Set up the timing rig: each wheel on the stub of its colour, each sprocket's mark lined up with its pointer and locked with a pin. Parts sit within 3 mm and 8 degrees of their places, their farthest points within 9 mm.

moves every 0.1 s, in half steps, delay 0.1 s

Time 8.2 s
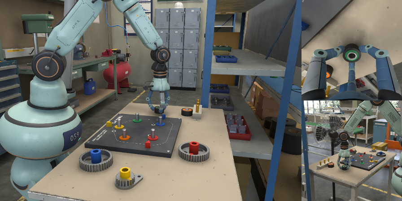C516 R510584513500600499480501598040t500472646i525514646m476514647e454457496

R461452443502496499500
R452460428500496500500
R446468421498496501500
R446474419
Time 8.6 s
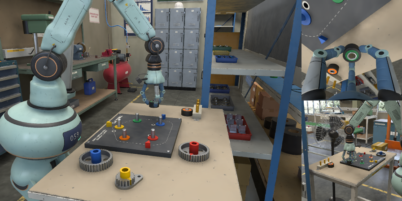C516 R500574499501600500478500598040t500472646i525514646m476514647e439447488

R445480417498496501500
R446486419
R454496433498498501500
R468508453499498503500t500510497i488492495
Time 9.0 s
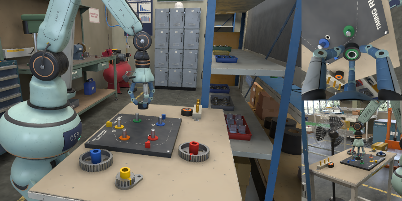C516 R490570484501600500476500597029t500477645i519512644m482511644e430444484

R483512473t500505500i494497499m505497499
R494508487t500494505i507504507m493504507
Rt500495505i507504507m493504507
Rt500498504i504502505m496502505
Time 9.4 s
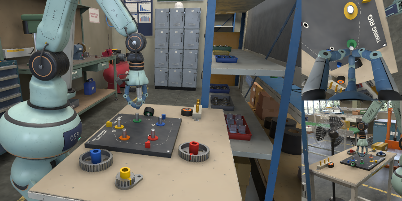C516 R485572477500600500475500597012t500483644i511507643m489506644e429443483

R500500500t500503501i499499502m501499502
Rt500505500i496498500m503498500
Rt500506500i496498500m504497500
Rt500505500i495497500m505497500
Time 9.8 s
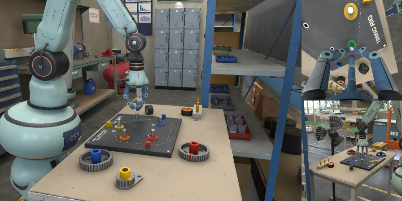C516 R485572477500600500475500597012t500485647i512507647m488507647e429443483

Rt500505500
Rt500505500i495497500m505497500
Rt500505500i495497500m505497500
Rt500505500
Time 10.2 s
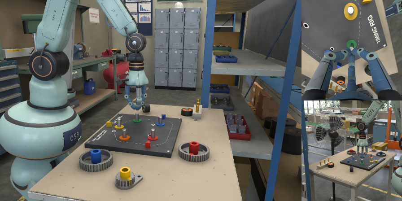C516 R485572477500600499475500597002t500491647i508504647m493504647e429443483

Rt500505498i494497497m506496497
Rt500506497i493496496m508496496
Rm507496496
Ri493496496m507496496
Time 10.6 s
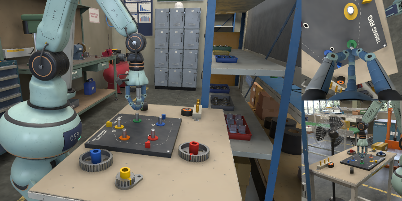C516 R485572477500600499475500597000t500493647i506504648m494504648e429443483

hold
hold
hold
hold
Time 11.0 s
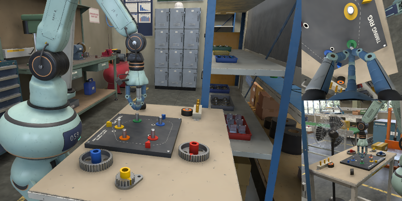C516 R485572477500600500475500597000t500493647i506504648m494504648e429443483

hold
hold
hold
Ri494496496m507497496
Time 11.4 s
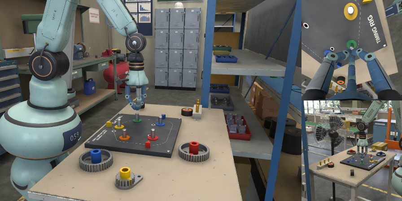C516 R485572477500600500475500597000t500493647i506504648m494504648e429443483

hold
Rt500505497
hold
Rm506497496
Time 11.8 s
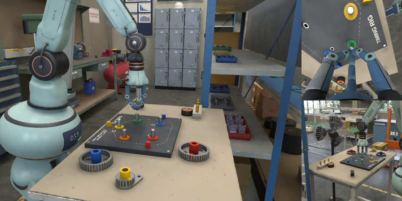C516 R485572477500600500475500597000t500493647i507504647m494504648e429443483

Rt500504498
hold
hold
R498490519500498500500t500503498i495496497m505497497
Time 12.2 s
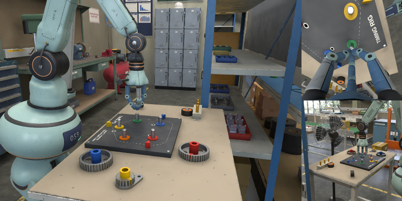C516 R485572477500600499475500597000t500493647i506504647m494504647e429443483

R497480541t500494500i504502499m496502499
R493480571500494500500t500479500i518510500m482511500
R491486596500490500500t500473500i526515500m474516500
R492494609502490499500t500476499i523513500m477514500
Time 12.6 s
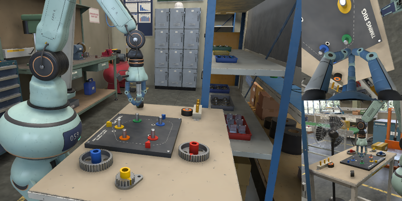C516 R484569485500600499473501596010t500485647i511506647m490506647e426442485

R492500609502490499500
R490504612503488501500
R489508611503488501500t500498500m498501500
R491514610502490499500t500500501i500501500
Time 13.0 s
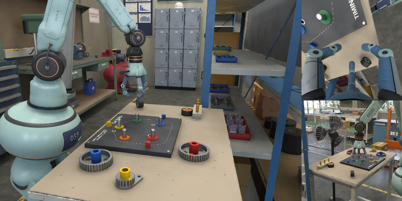C516 R483568509500600499465501594060t500462646i533518647m467519647e426442489

R494520602502490499500m500499500
R495524575
R496524548503496501500
R497516523
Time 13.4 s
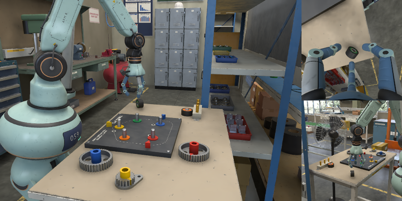C516 R481572530501600499459501591060t500462647i533519647m467519647e433445497

R499506507
hold
hold
R513500505500486500500
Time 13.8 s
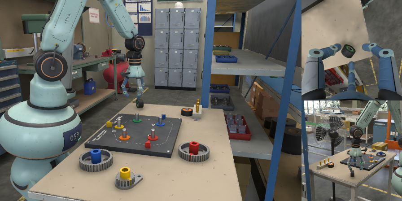C516 R480574533500600500458500591060t500462647i533519647m467519647e434446499

R527500512500472500500
R539502518500466500500
R545502521500464500500
R545502521500462500500
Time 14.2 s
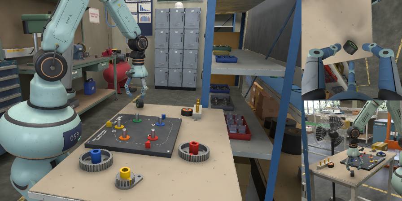C516 R485574535500600500443500582060t500462647i533519647m467519647e438448501

R541504519500464500500
R533508514499466498500
R520510511499472498500
R510510507502484499500
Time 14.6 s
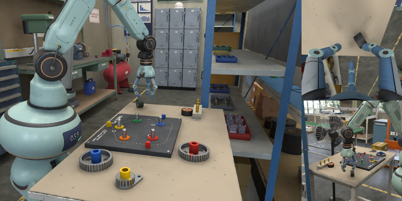C516 R494575539500600499423501564060t500462647i533519647m467519647e444451504

R503510501502494499500
R501508497
R500506500
R501506502
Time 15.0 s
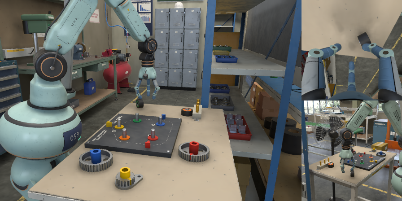C516 R496577540501600500418500558060t500462647i532519646m467519647e445453505

R503504503
R508504503i501499501
R512504503
R516504506
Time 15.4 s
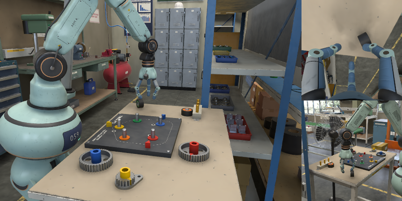C516 R497577540500600500418500558061t500462647i533520646m467519647e446453506

R517504508i500498501
R517506508
R518508510
R519512509
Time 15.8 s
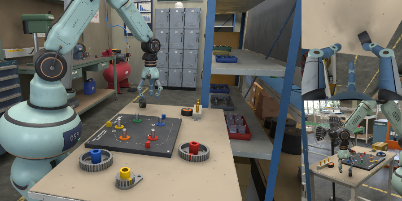C516 R500577542500600500418500558061t500462647i534519647m467519647e448455507

R520514511
R520518511i498499501
R520522511
R522526510
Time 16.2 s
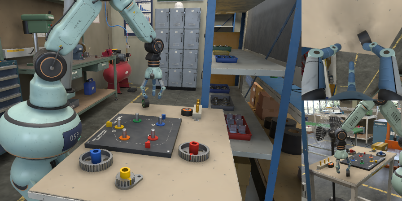C516 R503577543499600499418500558061t500462647i535519646m467519647e451457508

R522528510i496499502
R523532512i496500503
R519530509i502504505
R511500504502502495500i504504503
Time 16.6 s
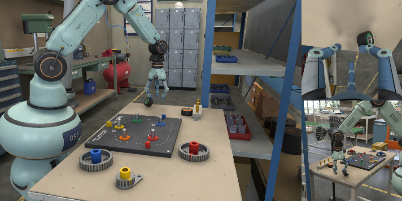C516 R508580545499600499418500558056t500462647i528516645m467519647e454461510

R497474499501506497500i503501500
R475470489502518499500i502500499
R456478480500530500500
R447486476500534500500
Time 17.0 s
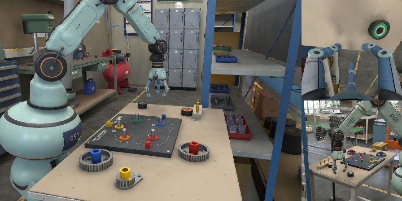C516 R506577544500600500424500565060t500462647i532519647m467519647e450457508

R445494475500536500500
R452498478500532500500
R467500484500524500500
R483500492498514501500
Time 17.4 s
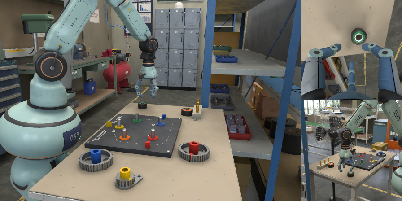C516 R496576540501600500441500581060t500462647i533519647m467519647e445452505

hold
hold
R491504491501508502500
R482508484500516500500
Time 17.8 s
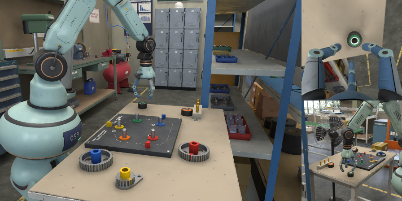C516 R494576539501600499446501584060t500462647i533519647m467519647e444451504

R481514482500522500500
R484520485500522500500
R489526490500520500500
R493528494500516500500
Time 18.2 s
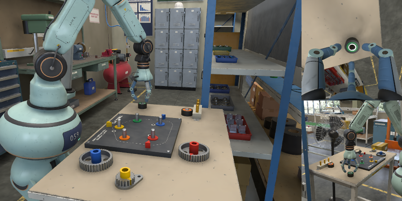C516 R490580535500600500460501592060t500462647i533519647m467519647e444451503

R497526497
R500522500
R500520500
R500518500
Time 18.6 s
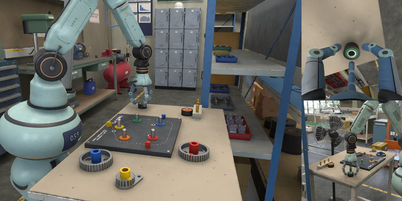C516 R489585535500600500465500594060t500462647i533519647m467519647e446453505

R500510500
hold
R500500500
hold
Rt500506500i495497500m505498500
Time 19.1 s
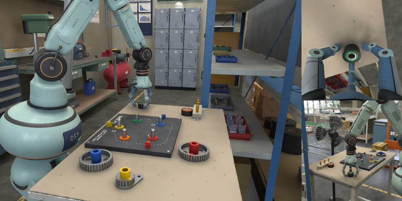C516 R489587535500600500465501594060t500462647i533519647m467519647e447454506

hold
Rt500506500i495497500m505498500
Rt500506500i495497500m504497500
Rt500506500i495497500m504497500
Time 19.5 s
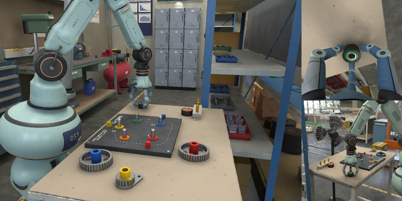C516 R489587535500600500465501594047t500469647i527515647m472516647e448454506

Rt500506500i495497500m504497500
Rt500502499i498499499m501500499
Rt500506498i492496497m507496498
Rt500511496i486492494m513492495
Rt500514495i482489492m518490493
R500498500t500514494
R499482498i483490492
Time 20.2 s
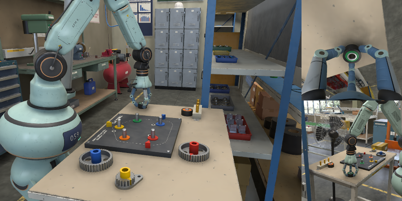C516 R489587535500600500465501594040t500473647i524514647m475515646e448454506

R499464492t500513495
R497456464500502500500
R497456435
R496460414
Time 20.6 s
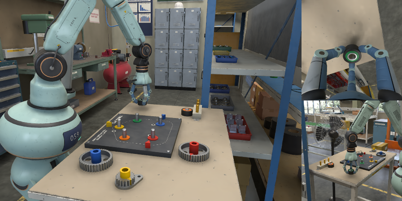C516 R489580529500600500466501594040t500474646i524514647m475515646e441449499

R495466401500502500500
R493472398
R493474398498502501500
R492478396498504501500
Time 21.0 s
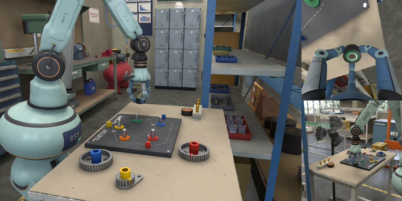C516 R487573508500600500467500594040t500474646i524514647m475515646e432444489

R495484397
R495488397498502501500
R495494401498502501500
R496504425
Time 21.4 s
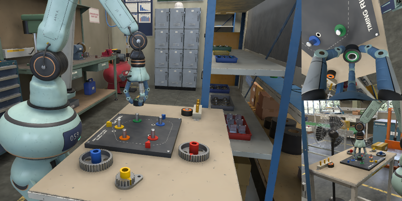C516 R486570489500600500469500595040t500474646i524514647m475515646e428443485

R498512452
R498510477
hold
hold
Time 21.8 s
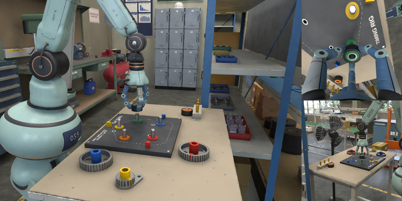C516 R485572477500600500469500595040t500474646i524514647m475515646e429443483

hold
R502504499
R501510497
R501514497
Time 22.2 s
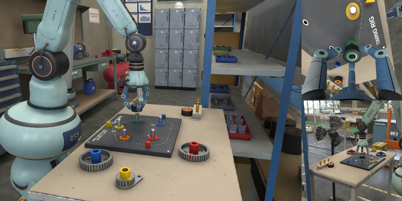C516 R485572477500600500469500595040t500474646i524514647m475515646e430443483

R499514498
R500516500
R500520500
R500526500
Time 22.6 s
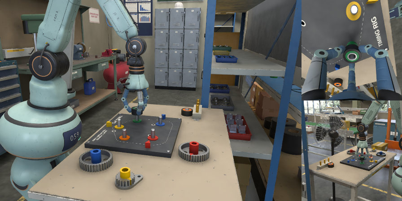C516 R485576476500600500469500595040t500474646i524514647m475515646e433445482

R500528500i482491492m517490492
R500524500
R500514500
R500506500
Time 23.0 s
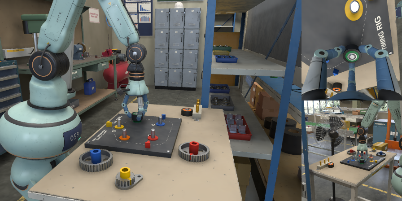C516 R485582476500600500469500595040t500474646i524514647m475515646e438447481

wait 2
Rt500506498i491495497m509495497
Rt500499500i500500501m501500500
Rt500498500i502501500m498501500
Rt500496500i503502500m497502500
Rt500489500i509505499m491505500
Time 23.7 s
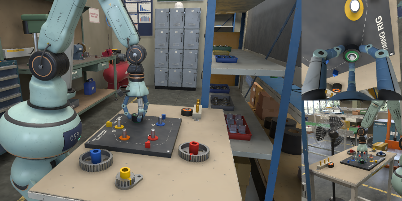C516 R485582476500600500469500595045t500471647i526515647m473516646e438447481

Rt500487500i511506499m489506500
Rt500491500i508504500m494504500
Rm498501500
hold
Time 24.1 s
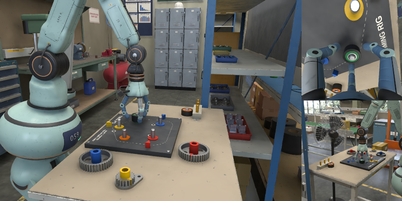C516 R485583476500600500469500595066t500459647i536520647m464521647e438447481

hold
R500490500
R500470500
R503452503
R510444507
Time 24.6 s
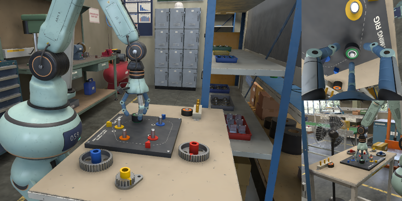C516 R486577476500600499469501595066t500459647i536521647m465521647e433445482

R530446517
R557452533500502500500
R575458545
R584466550
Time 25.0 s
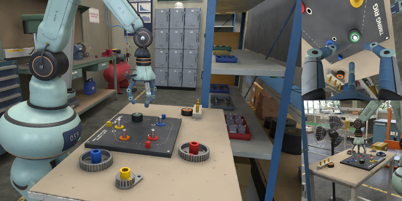C516 R496566483500600499470501595066t500459647i536520647m465521647e432444484

R588472552
R588480554
R591486555502502499500
R591494555
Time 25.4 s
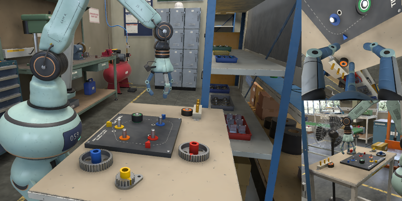C516 R513561493500600499470501595066t500459647i536520647m465521647e441448487

R591506555
R588520552
R576540547
R561564538
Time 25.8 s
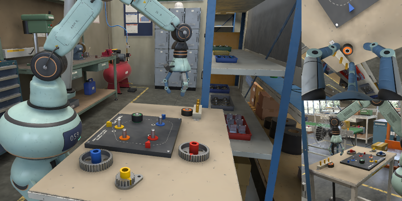C516 R535565506499600499471500596066t500459647i536520647m465521647e460462493

R539570524501502497500
R518560510
R504538500
R499516498
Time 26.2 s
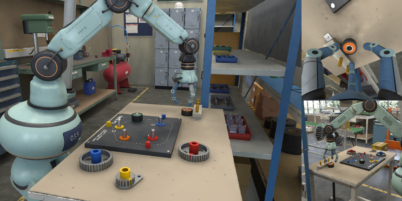C516 R540577509500600500472500596066t500459647i536520647m465521647e467469495

hold
hold
R500518500
R500532500
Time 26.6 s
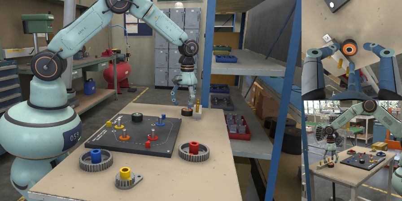C516 R540579509500600500472500596066t500459647i536520647m465521647e468470495

R500532500
R500524500
R500522500
R500520500
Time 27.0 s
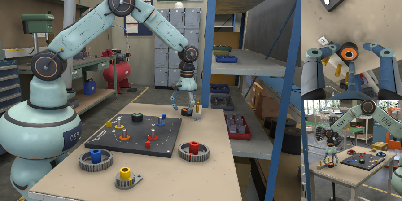C516 R540585509500600500472500596066t500459647i536520647m465521647e470473496

R500512500
hold
hold
Rt500505500i495497500m504497500
hold
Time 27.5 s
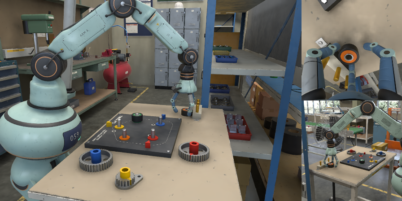C516 R540587509500600500472500596066t500459647i536520647m465520647e471474496

Rt500505500m504498500
Rt500505500i495497500m505498500
Rt500501500i495497500m501500500
Ri495497500
